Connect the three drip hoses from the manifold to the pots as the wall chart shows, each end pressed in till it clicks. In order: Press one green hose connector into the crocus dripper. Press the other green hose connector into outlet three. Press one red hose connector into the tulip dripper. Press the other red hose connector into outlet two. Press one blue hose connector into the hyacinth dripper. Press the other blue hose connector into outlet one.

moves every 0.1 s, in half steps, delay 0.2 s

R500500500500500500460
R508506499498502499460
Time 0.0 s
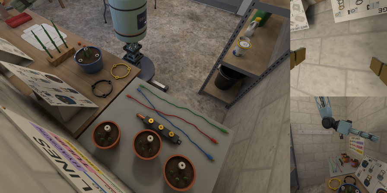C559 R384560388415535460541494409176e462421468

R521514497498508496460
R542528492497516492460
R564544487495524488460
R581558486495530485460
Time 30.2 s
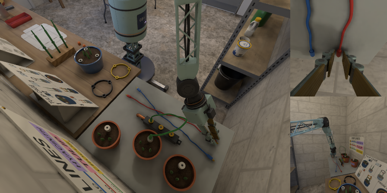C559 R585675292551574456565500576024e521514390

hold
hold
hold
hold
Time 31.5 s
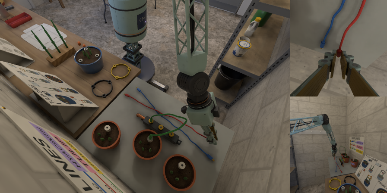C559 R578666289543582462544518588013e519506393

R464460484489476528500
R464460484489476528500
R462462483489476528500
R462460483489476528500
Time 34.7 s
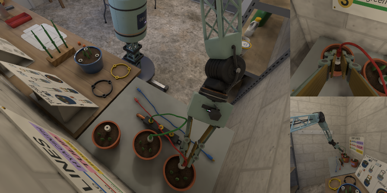C559 R538639264471567432408500539013e530500400

hold
R498506499
R498510499
R500514500
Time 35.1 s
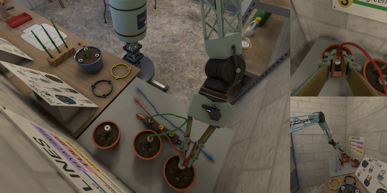C559 R537639264471567432408500539013e530500400

R499514502
R500516500
R500518500
R500518500
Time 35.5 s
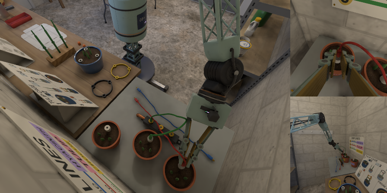C559 R537642264471567431408500539013e530502399

R500522500
R500524500
R500526500
hold
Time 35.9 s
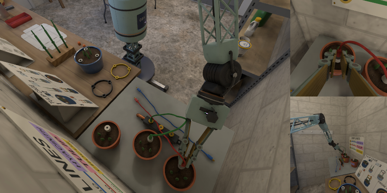C559 R537644264470566431408500540013e530504398

hold
hold
hold
R499508502
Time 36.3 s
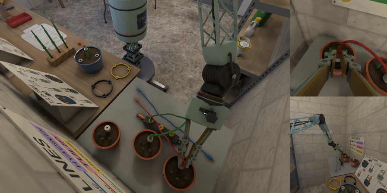C559 R537645264470566431408500540013e531504398

R499500502504500498519
hold
hold
hold
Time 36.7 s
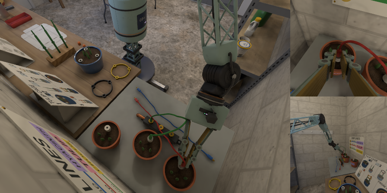C559 R537645264470567432408500540016e530504398

hold
hold
R502498501
R504492511504498501500
R505484528509496502500
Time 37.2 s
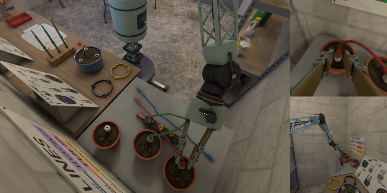C559 R537645264471567432408500540032e530504398

R505476552517490505500
R501474575527486505500
R493476590534484506500
R485484599537482506500
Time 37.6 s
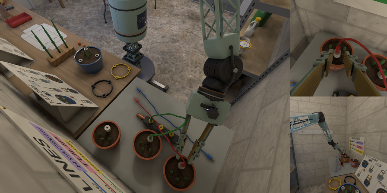C559 R538642270472570435407496536032e530498401

R478494603539482507500
R471500605537482509500
R467508604539482510500
R461512602539482510500
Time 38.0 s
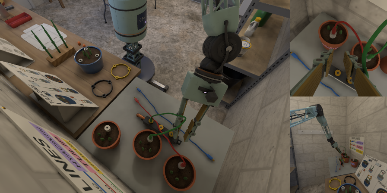C559 R535638292476583450403483519032e524480410

R455518596540482509500
R449522594540482509500
R442528587540484509500
R439530582540484509500
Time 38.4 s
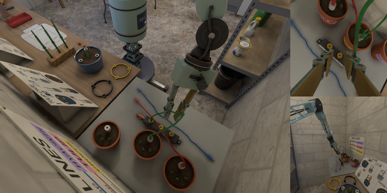C559 R526641313475591467404474499032e519473412

R434532575542484507500
R429534571541484504500
R428536564543486503500
R426538560541486502500
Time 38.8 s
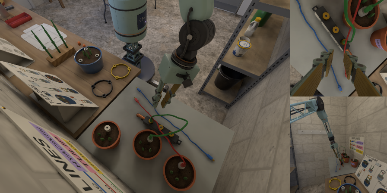C559 R513647329473595488407471480032e512474409

R428540554541486499500
R431540551541486499500
R439540542541486496500
R448544535538486493500
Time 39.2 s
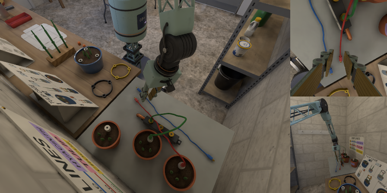C559 R498654342473596511410479462032e503481402

R459540522534486492500
R474536514528488493500
R485526508520490496500
R493516505513494498500
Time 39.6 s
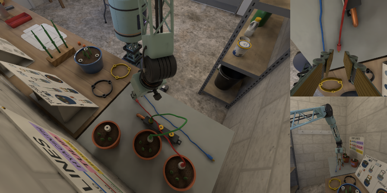C559 R488662348475592532414495449032e496494393

R499506502
hold
hold
hold
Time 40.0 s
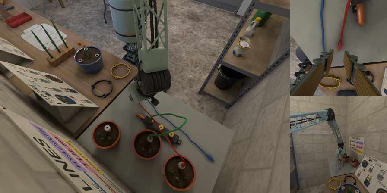C559 R487665349476589538416500446032e495499391

R500512500502498501493
R500526500505498504500
R502538501506498505500
R503540500506498505500
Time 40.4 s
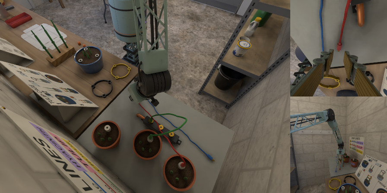C559 R487668349474588539416500445030e496501389

R501530498505498504500
R500520497503498503500
R500508500502500501500
hold
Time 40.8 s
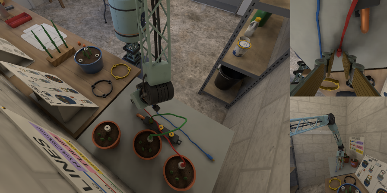C559 R487674348471586542417500444025e498510386

hold
R499500502500500500475
hold
hold
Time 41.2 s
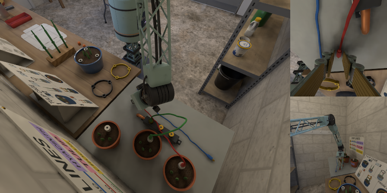C559 R487674349471586543417500445025e498510386

hold
hold
hold
R500494497495500496500
R500486497491504492500
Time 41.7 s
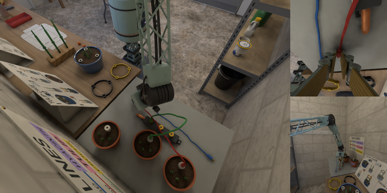C559 R487675349471586543417500445013e498510386

R502474494482508487500
R508466488475510480500
R516460482470512479500
R523458477467514479500
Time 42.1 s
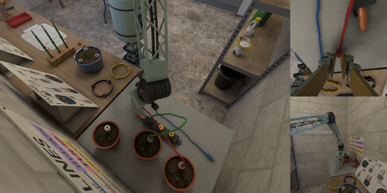C559 R487671348478591536415500447013e494499390

R532460472467514479500
R539460468466514481500
R547462464466514481500
R553462464466514484500
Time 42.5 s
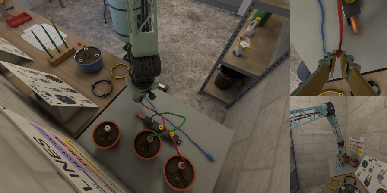C559 R493663343493599515411500455013e490482399

R558464461465516485500
R564466458465516485500
R562470456465518485500
R560472456465518488500
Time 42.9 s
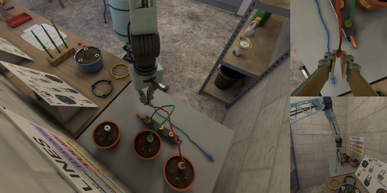C559 R504656335503600491406500465013e493471407

R555474455465518491500
R554476454465520491500
R544484453467524492500
R534490455467526495500
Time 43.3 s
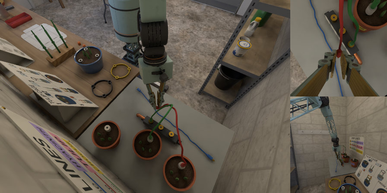C559 R516650326508594467402500478013e499467411

R524494457469526499500
R515502462470526501500
R506508463470528501500
R499514467470530503500
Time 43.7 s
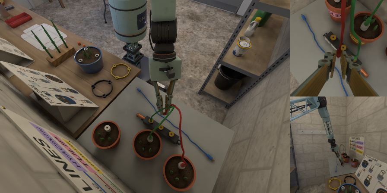C559 R522648317503585447400501496013e507470411

R493524475471530506500
R490530478472530507500
R492536485474528509500
R495534493478526510500
